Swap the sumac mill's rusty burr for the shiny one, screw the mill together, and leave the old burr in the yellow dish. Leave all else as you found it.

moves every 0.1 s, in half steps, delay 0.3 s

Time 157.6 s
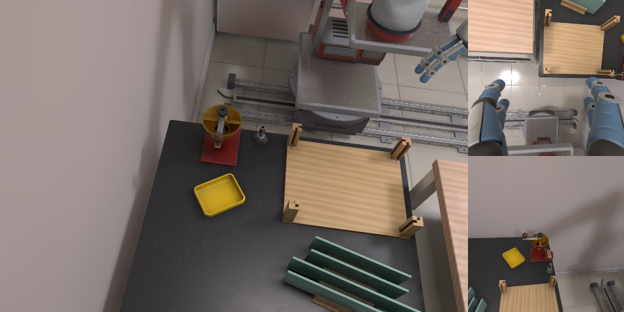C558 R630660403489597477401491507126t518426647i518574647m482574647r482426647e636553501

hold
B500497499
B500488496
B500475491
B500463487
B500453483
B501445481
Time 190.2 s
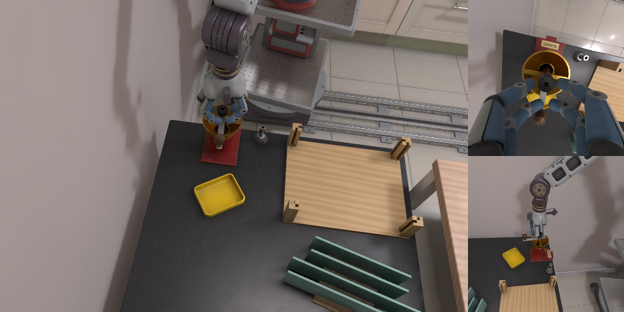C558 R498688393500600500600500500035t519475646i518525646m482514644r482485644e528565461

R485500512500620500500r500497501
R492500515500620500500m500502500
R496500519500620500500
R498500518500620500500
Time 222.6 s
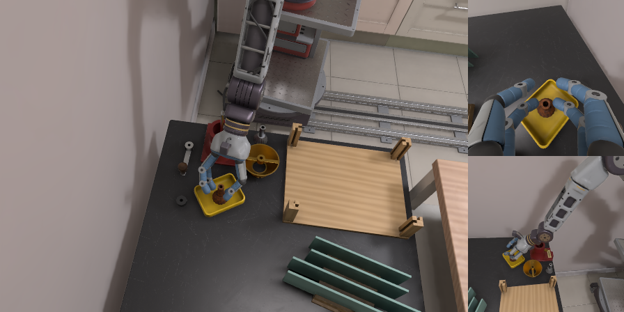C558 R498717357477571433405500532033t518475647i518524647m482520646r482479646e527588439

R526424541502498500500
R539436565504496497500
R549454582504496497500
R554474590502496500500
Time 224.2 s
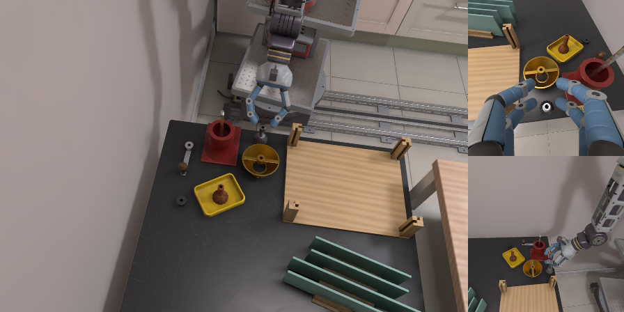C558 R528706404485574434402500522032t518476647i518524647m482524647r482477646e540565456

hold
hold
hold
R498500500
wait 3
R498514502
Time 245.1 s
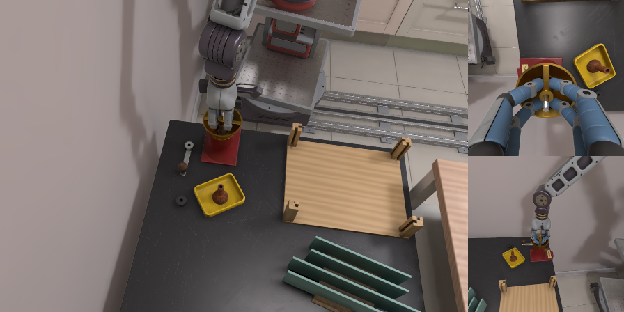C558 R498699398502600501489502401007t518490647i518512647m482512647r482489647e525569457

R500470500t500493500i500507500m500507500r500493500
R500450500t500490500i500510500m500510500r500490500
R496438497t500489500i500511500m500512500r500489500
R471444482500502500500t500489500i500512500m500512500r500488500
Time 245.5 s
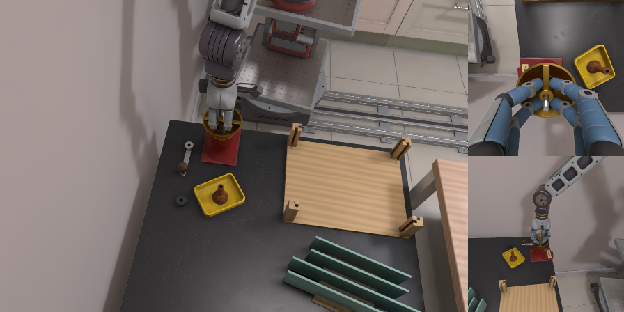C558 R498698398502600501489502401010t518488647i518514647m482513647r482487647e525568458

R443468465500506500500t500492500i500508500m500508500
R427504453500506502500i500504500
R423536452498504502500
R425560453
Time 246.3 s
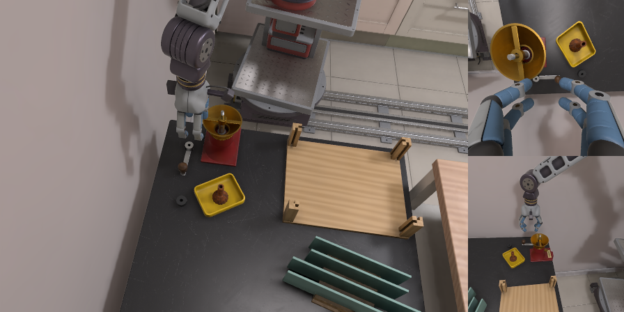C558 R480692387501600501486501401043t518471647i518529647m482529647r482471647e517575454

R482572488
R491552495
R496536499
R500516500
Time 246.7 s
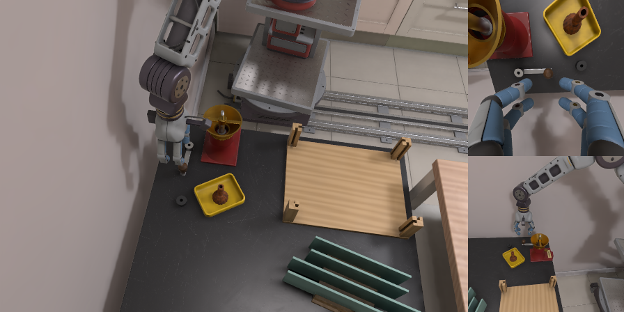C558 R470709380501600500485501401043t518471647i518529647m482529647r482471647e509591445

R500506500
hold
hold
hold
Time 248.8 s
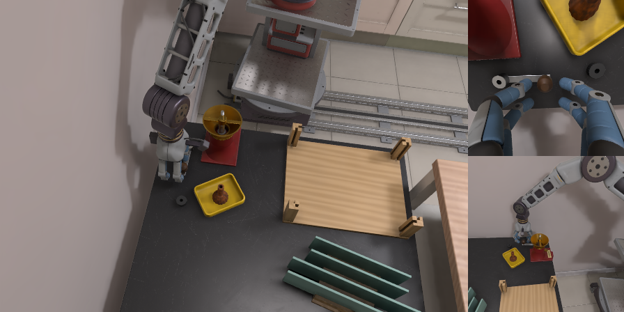C558 R469727379500600500485500401042t518471647i518529647m482529647r482471647e506602440

Rt500506500i500493500m500490500r500507500
Rt500501499i500500499m500495500r500506500
Rt500509497i500489496m500493497r500508497
Rt500521490i500472487m500477488r500524488
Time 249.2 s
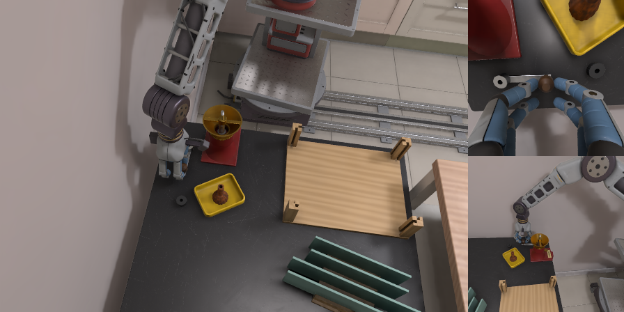C558 R469727379500600500485500401022t518482647i518520647m482519647r482481647e506602440

Rt500531483i500458475m500464476r500536476
R500498500t500534480i500453469m500466475r500534475
R500484500m500468477r500532477
R500468500
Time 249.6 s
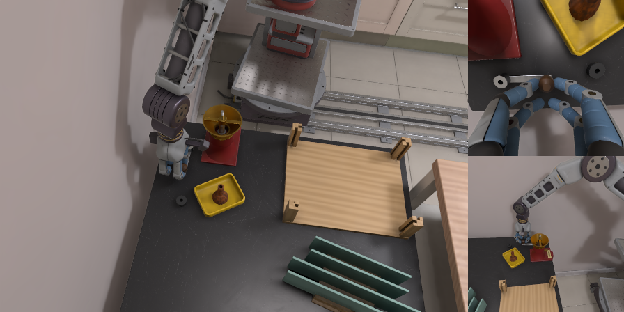C558 R469727379500600500485500401019t518484647i518519647m482507644r482493644e506602440

R500444500
R502426500500502500500
R506406499
R510398499
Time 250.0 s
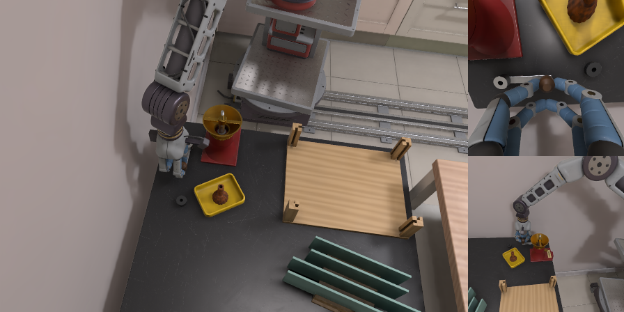C558 R469723379500600500485500401018t518485646i518519647m482505642r482495642e506599441

R514392500
R518394500
R528396498
R538400499
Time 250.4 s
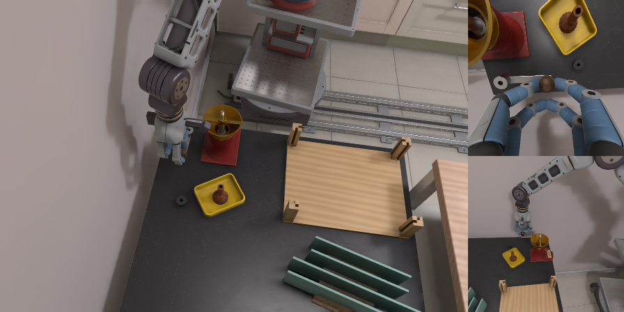C558 R470704379500600500484500401018t518485646i518519647m482505642r482495642e510588446

R556414499502496500500
R570438497502492500500
R572482497500492500500
R558520498500492498500
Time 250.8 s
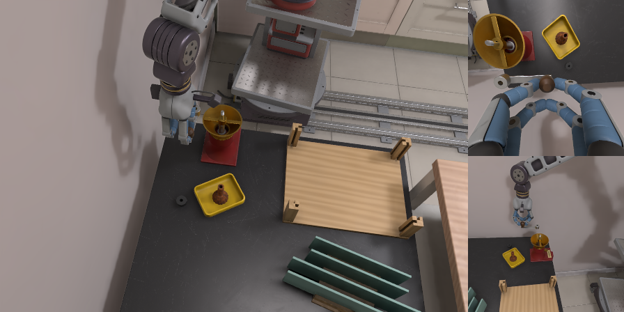C558 R476682379500600499484499401018t518485646i518519647m482505642r482495642e517576453

R536536499t500527486i500459476m500475484r500525484
R516532500t500521490i500467483m500483490r500518490
R504518499t500519491i500470486m500485492r500515492
hold
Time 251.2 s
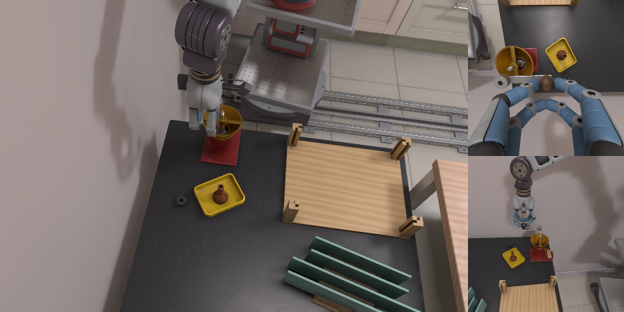C558 R490676378500600500490500401018t518485646i518519647m482505642r482495642e525571455

Rm500485492
hold
hold
hold
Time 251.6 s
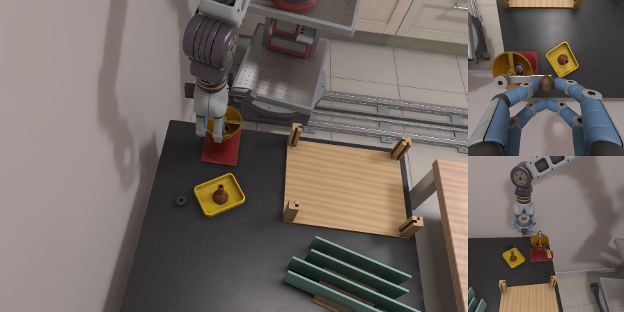C558 R492681378500600500490500400018t518485646i518519647m482505642r482495642e525572454

R501504504
R503506504
R500508502
R500510500
R500512500
R500512500
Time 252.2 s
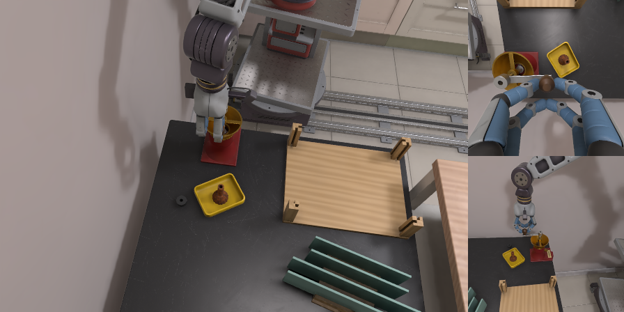C558 R492681378500600500490500400018t518485646i518519647m482505642r482495642e525572454

R500512500
R500512500
R500512500
R500510500
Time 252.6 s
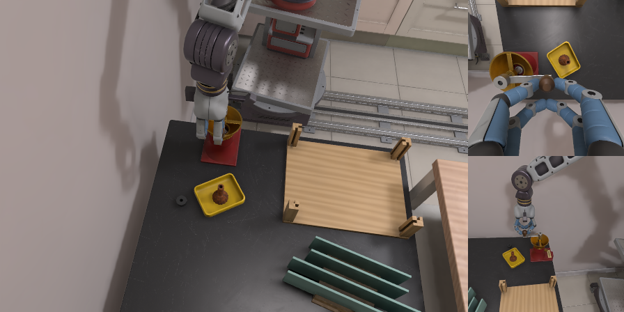C558 R492684378500600500490500400018t518485646i518519647m482505642r482495642e525573453

R500510500
R500510500
R500512500
R500512500
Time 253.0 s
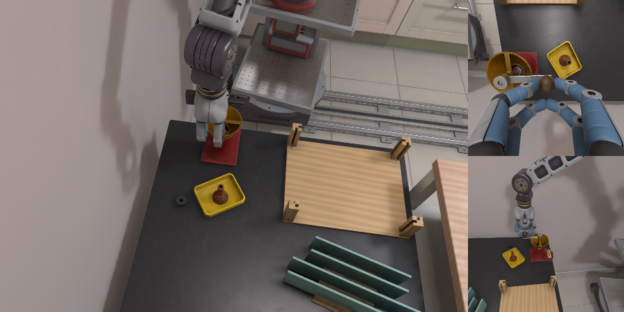C558 R492687378500600500490500400018t518485646i518519647m482505642r482495642e524574452

R500512500
R500508500
hold
hold
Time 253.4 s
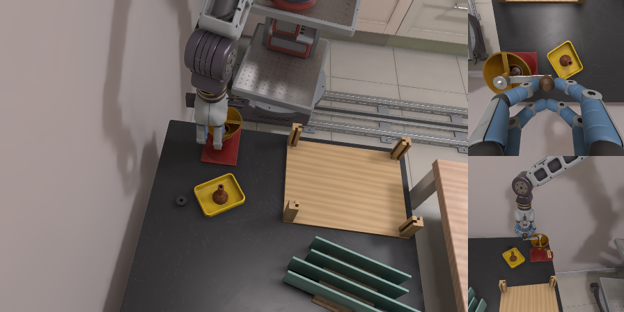C558 R492689378500600500490500400018t518484646i518519647m482505642r482495642e524575451

Rt500518493i500472487m500486493r500514493
Rt500508497i500487495m500494497r500507497
R500500498500498500500t500499500i500500501m500499500r500501500
Ri500501500m500501500r500499500
hold
R500498500t500500499i500500499m500500499r500499499
R500486500t500499499i500501499m500501499r500499499
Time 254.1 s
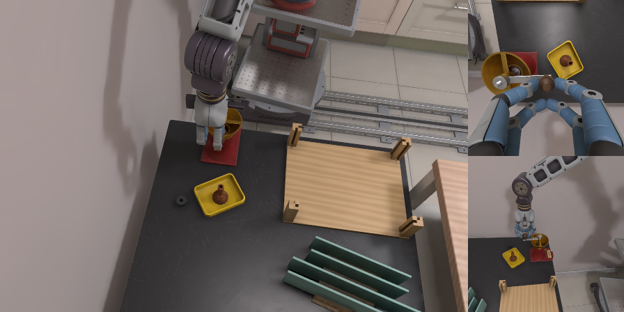C558 R492690378501600500491500400020t518483647i518519647m482506643r482494643e524575451

R500472500500498500500t500495500i500505500m500507501r500493501
R497462496t500491500i500509500m500515503r500486503
R490462489500496500500t500489500i500510500m500519503r500481503
R472480471500490500500t500493500i500507500m500515503
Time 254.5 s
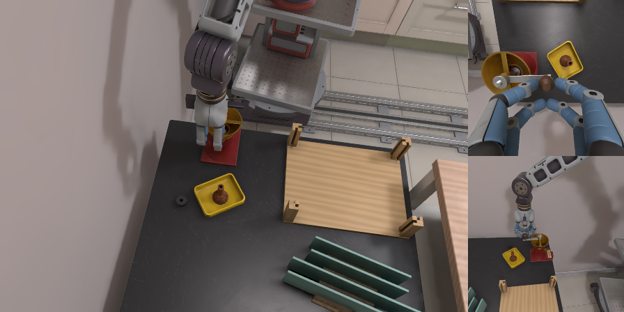C558 R492689378500600500491500400024t518481646i518521647m482507643r482492643e524575451

R455508451500482500500i500502499m500510501r500490501
R446540441500476500500i500499500m500505501r500495501
R443560439498472500500i500499500
R446576443498470500500
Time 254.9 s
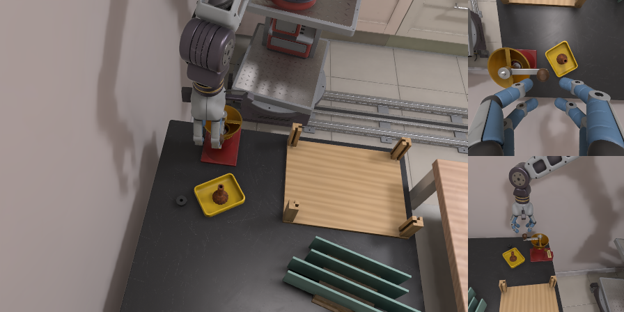C558 R491682376500600500494500400041t518472646i518529647m482522645r482478645e523575452

R453582448498470500500r500499500
R460590455500470502500
R467594462498470502500
R477590475498472500500
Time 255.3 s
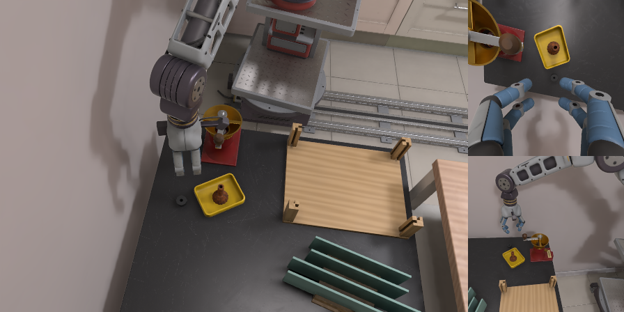C558 R477693363501600500515500401043t518470647i518530647m482529647r482471647e515593441

R486578486498476500500
R493558491498484502500
R497538496500492502500
R500518500500496500500
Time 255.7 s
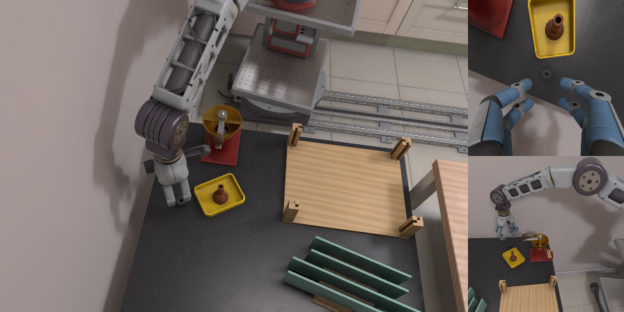C558 R470713355501600500537500407043t518470647i518530647m482529647r482471646e510614433

hold
hold
hold
hold
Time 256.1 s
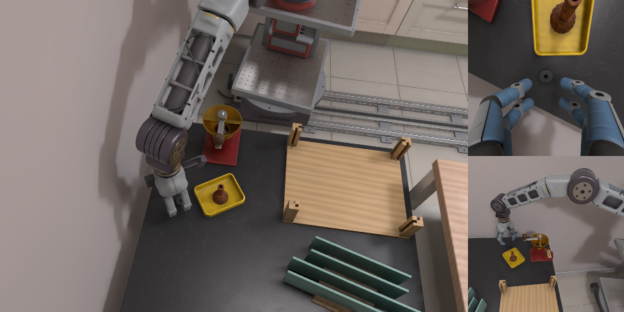C558 R469722354500600500544500410043t518470647i518530647m482529647r482471646e509621431

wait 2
R500510500
R502522502
R502532502
R500534500
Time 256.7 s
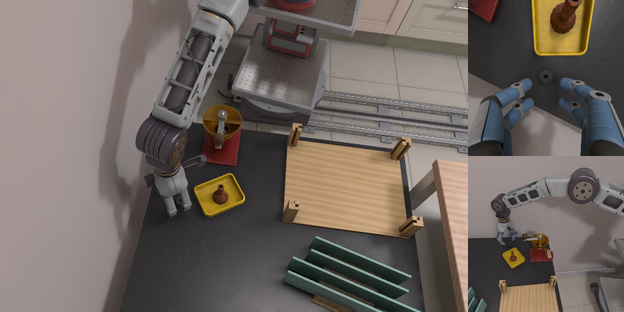C558 R469722354500600500544500410043t518470647i518530647m482529647r482471646e509621431

R500530500
R500520500
R500510500
hold
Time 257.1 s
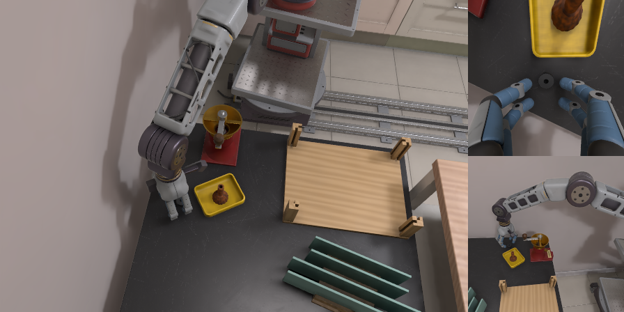C558 R469729354500600500544500410043t518470647i518530647m482529647r482471646e508625430

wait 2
Rt500502500i500498500m500498500r500501500
Rt500505500i500495500m500495500r500505500
Rt500508500i500491500m500491500r500508500
Rt500510500i500489500m500489500r500511500
Rt500511500i500488500m500488500r500512500
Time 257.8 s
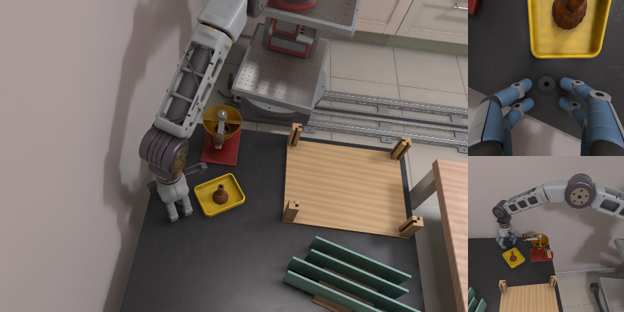C558 R469731354500600500544500410043t518471647i518530647m482529647r482471646e508626430

Ri500492500m500493500
Rt500504498i500493497m500494498r500505498
Rt500509495i500484492m500489494r500511494
Rt500515492i500476488m500482490r500517490
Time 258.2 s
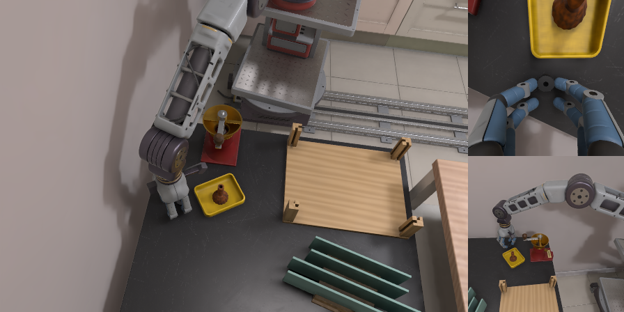C558 R469731354500600500544500410023t518481647i518520647m482518647r482481647e508626430

Ri500478490m500485492r500515493
R500498500t500517493i500478491m500489495r500510496
R500484500500496500500t500517494m500491497
R502464500500488500500
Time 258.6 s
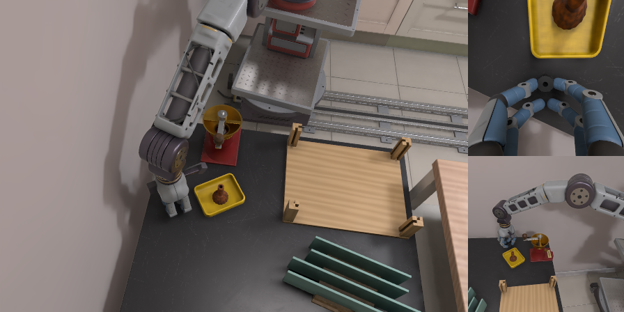C558 R469731354500600500544500410021t518481646i518518646m482506642r482493642e508626430

R504438503500468500500
R507418509500448500500
R513400519500434500500
R520394526500424500500
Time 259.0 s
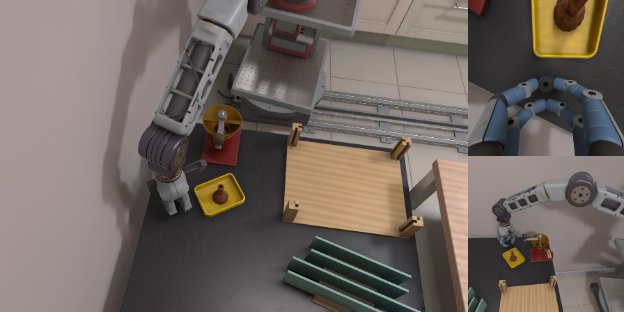C558 R469727354500600500548500412020t518482646i518518646m482505642r482494642e508624430

R529394537500420500500
R536400546500420500500
R542408555500420500500
R549416562502420500500
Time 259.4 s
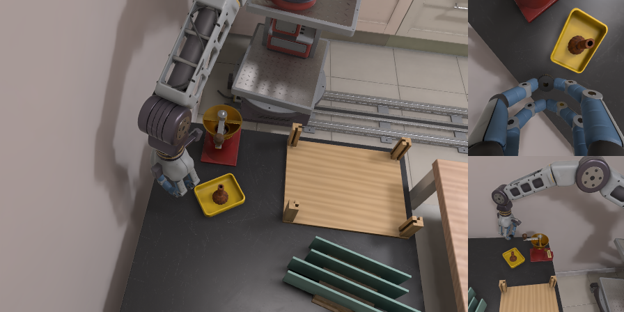C558 R472707358500600500582500443020t518482646i518518646m482505642r482494642e511606435

R556428571502418500500
R561440577500418500500
R563456582500418500500
R566476584502418500500
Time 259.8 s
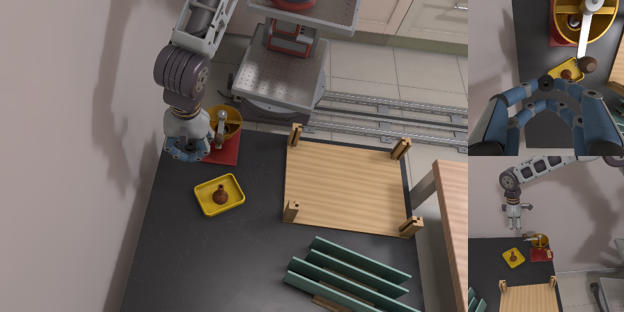C558 R481687369500600500600500500020t518482646i518518646m482505642r482494642e518583446

R556506575502422500500
R544530559502432500500
R527538535502454500500
R514532516500476500500
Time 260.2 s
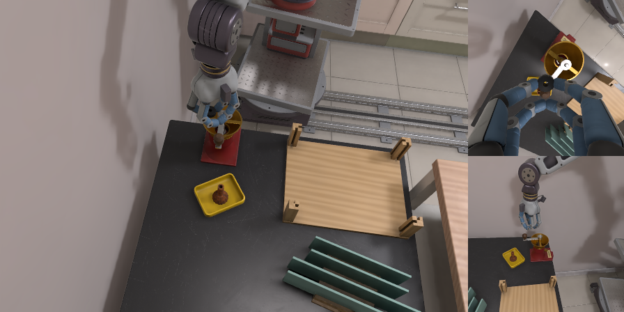C558 R495677386500600500582500558020t518482646i518518646m482505642r482494642e528565461

R505520505
R500506500
hold
hold
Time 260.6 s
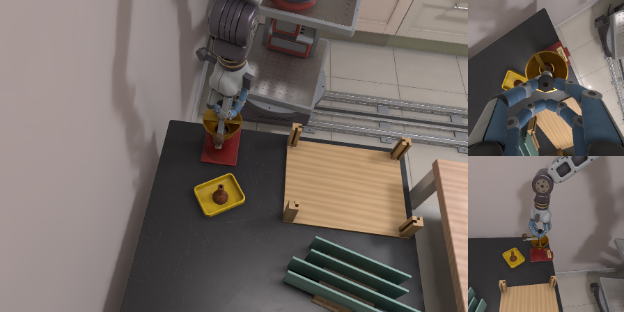C558 R502684395500600500556500583020t518482646i518518646m482505642r482494642e531562463

R500500500
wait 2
R500502500
R502504500
R502506500
R502510500
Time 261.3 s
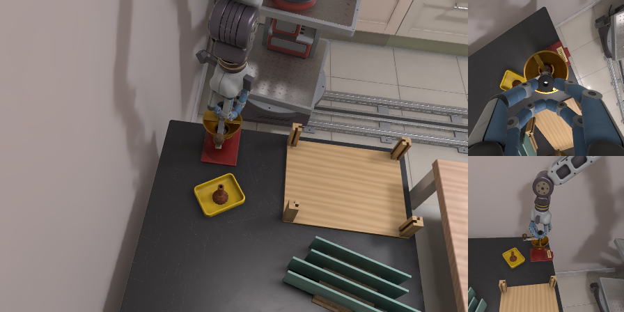C558 R502685395500600500556500583020t518482646i518518646m482505642r482494642e530562463

R500512500
R500512500
R500512500
R500512500
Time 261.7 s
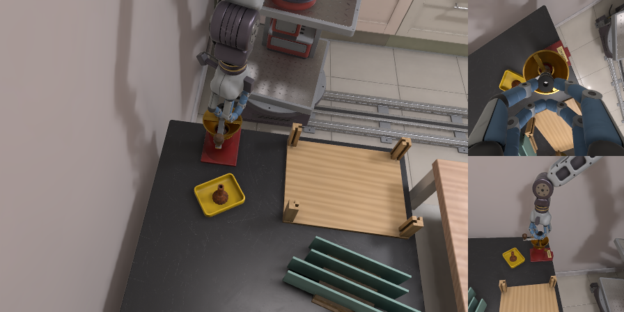C558 R503686395500600500556500583020t518482646i518518646m482505642r482494642e530563462

R500500500
hold
hold
hold
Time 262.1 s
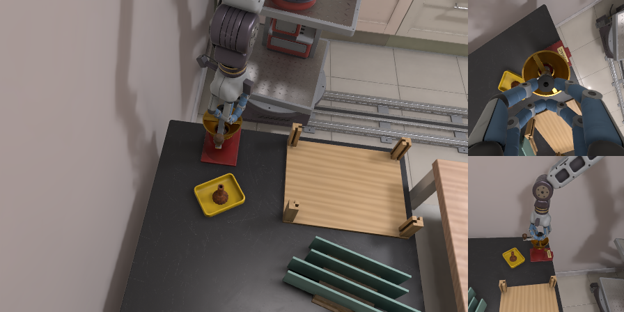C558 R502688395500600500556500583020t519482646i518518646m482505642r482494642e530564462

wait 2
R500500498500512500500
R497500496500530500500
R493500493500564500500
R489500489500598498500
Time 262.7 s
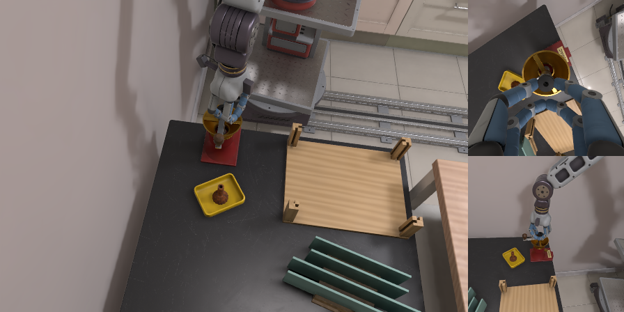C558 R502688395500600500556500583020t518482646i518518646m482505642r482494642e530563462

R485500490500616498500
R483500494502620500500
R482502498502620500500
R482502502500620500500
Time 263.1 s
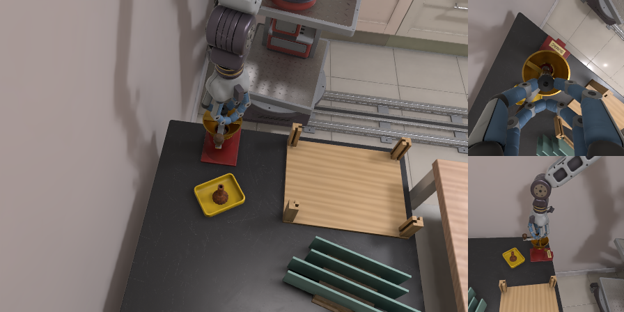C558 R500688393500600500591500540020t518482646i518518646m482505642r482494642e529564461

R483500506500620500500
R485500510500620500500
R487500512500620500500
R492500515500620500500
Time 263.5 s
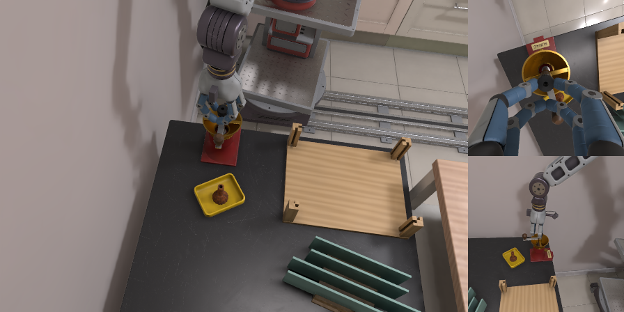C558 R497688393500600500593500464020t518482646i518518646m482505642r482494642e527565460

R494500517500620500500
R498500518500618500500
R502500518500618500500
R506500517500620500500
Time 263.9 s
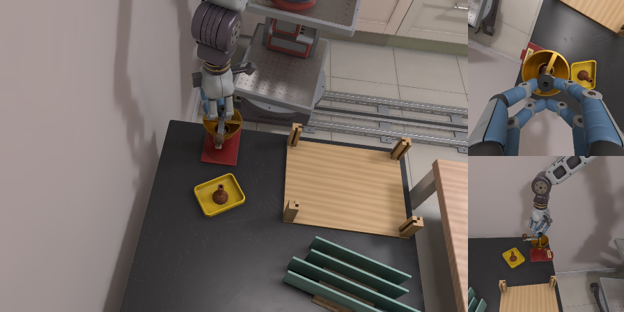C558 R494688397500600500520500402020t518482646i518518646m482505642r482494642e526565462

R510500515500620500500
R514500512500620500500
R517500508500620500500
R519502506500620500500
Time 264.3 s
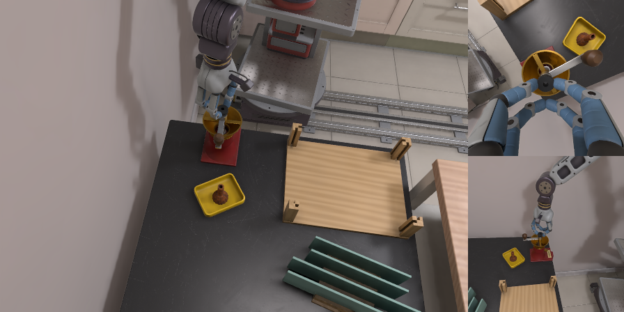C558 R495688401500600500437500422020t518482646i518518646m482505642r482494642e526563464

R518502502500620500500
R520500497500620500500
R517500492500620500500
R517500490500620500500
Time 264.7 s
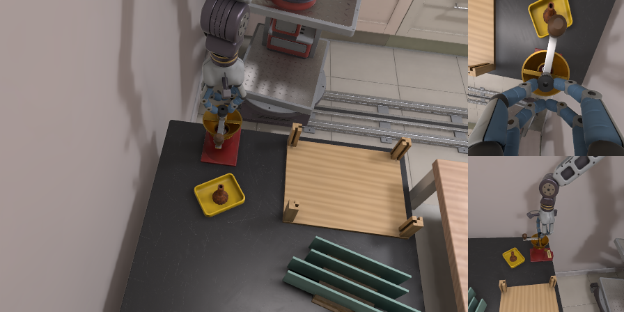C558 R499688402500600500400500500020t518482646i518518646m482505642r482494642e528561466

R512500486502620500500
R510502483502620500500
R506502481500618500500
R504500481500610500500
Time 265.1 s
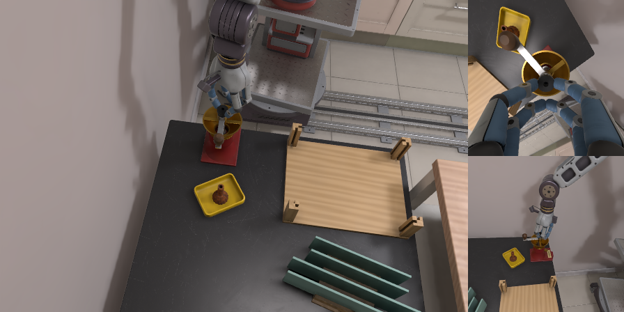C558 R502688400500600500437500578020t518482646i518518646m482505642r482494642e530561465

R500500488500570500500
R499502496500526500500
hold
hold
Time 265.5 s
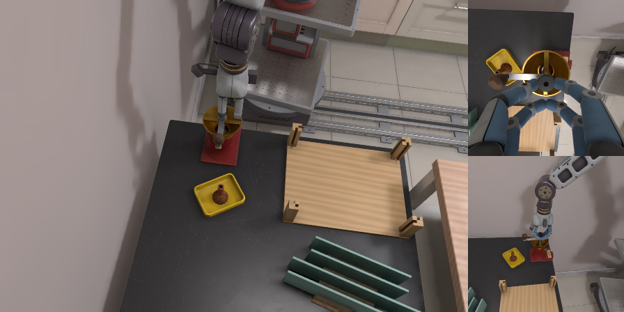C558 R503688397500600500514500599020t518483646i518519646m482505642r482494642e530562463

Rt500513495i500483494m500493497r500507497
R500500500500496500500t500504498i500494498m500497499r500502499
R500500500500494500500t500499500i500501500m500501500r500499500
R500502502500494500500
R500502502500492500500t500499500m500501500
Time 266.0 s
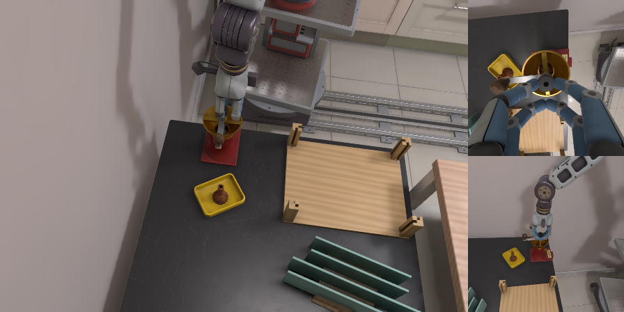C558 R503688397500600500518500598020t518483646i518519646m482505642r482494642e530563463

R501500504500482500500t500499500i500501500m500501500r500499500
R499500510500442500500t500497500i500503500m500503500r500497500
R496500515500402500500t500493500i500507500m500511502r500490502
R492500517500384500500t500493500m500514503r500487503
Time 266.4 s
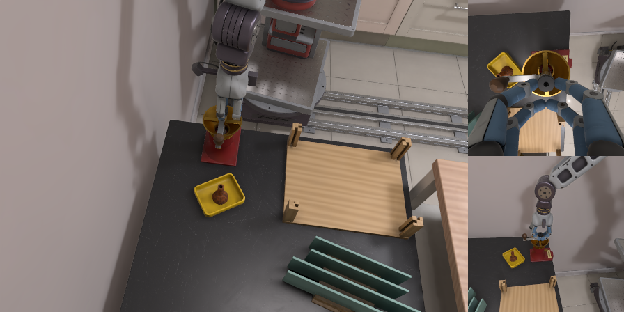C558 R503688397499600500513500599024t518481647i518521647m482507643r482492642e530563463

R490500515500382500500t500496500i500503500m500513503r500488503
R487500512500380500500t500501500i500499500m500509502r500492502
R485500510500380500500t500502500m500505501r500495501
R483500506500380500500m500503501r500497501
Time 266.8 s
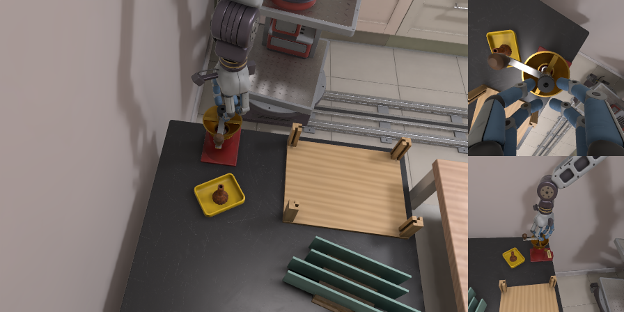C558 R502688400499600500454500589035t518475647i518526647m482515644r482485644e530562464

R482500502500380500500
R482500498500380500500
R483500494500380500500m500501500
R485502490500380500500
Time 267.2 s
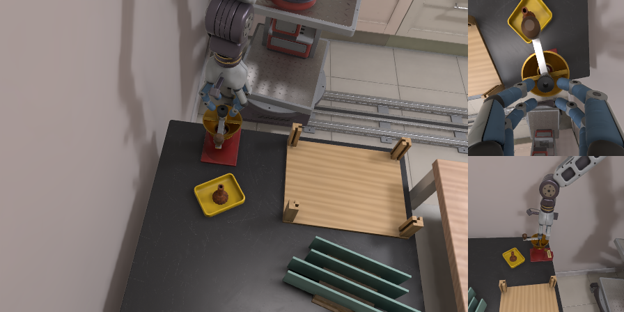C558 R500688402499600500405499531035t518475647i518525647m482523646r482477646e529561466

R486500488500380500500
R490500485500382500500
R494500483500382500500
R498500482500380500500
